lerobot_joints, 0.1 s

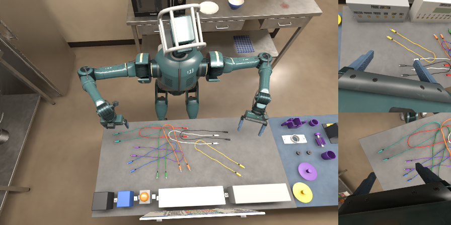R joints 125 76 -112 112 -78 98 -144, 382 -368 227, 0 0 -100, 0 100 0, 110. L joints 106 105 -103 124 -94 53 4, 413 411 184, 63 -20 -75, -29 -96 1, 110. Torso joints 367. Base. Camera 766 -49 1159, -45 -1 -89, 1 100 -2
{"right_j1.pos": 124.9, "right_j2.pos": 76.2, "right_j3.pos": -111.9, "right_j4.pos": 112.5, "right_j5.pos": -77.9, "right_j6.pos": 98.1, "right_j7.pos": -144.4, "right_grip.pos": 100, "left_j1.pos": 105.9, "left_j2.pos": 104.7, "left_j3.pos": -103.2, "left_j4.pos": 124.1, "left_j5.pos": -93.9, "left_j6.pos": 52.8, "left_j7.pos": 3.6, "left_grip.pos": 100, "t1.pos": 366.7, "forward.pos": 0.0, "left.pos": 0.0, "turn_left.pos": 0.0}

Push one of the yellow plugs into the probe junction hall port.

{"right_j1.pos": 124.9, "right_j2.pos": 76.4, "right_j3.pos": -111.9, "right_j4.pos": 112.6, "right_j5.pos": -77.9, "right_j6.pos": 98.2, "right_j7.pos": -144.5, "right_grip.pos": 100, "left_j1.pos": 105.9, "left_j2.pos": 104.8, "left_j3.pos": -103.1, "left_j4.pos": 124.2, "left_j5.pos": -94.0, "left_j6.pos": 52.8, "left_j7.pos": 3.7, "left_grip.pos": 100, "t1.pos": 366.7, "forward.pos": 11.5, "left.pos": 14.1, "turn_left.pos": -0.1}
